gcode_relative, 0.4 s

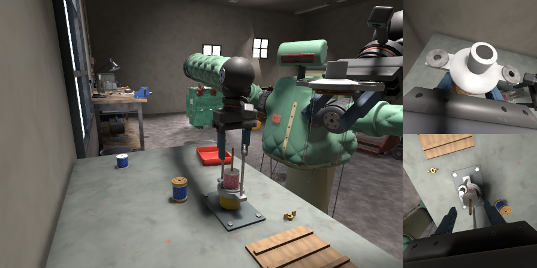R 706 326 175, 0 0 -100, 100 -8 0, 62. L 711 575 324, 79 -6 -62, -7 -100 0, 58. Camera 1056 787 391, -46 -85 -27, -88 47 1

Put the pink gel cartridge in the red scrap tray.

T1 G91 G1 X-1.0 Y0.9 Z-45.7
T2 G91 G1 X-0.7 Y0.5 Z0.2 A0.0 B0.0 C0.0 S51.6
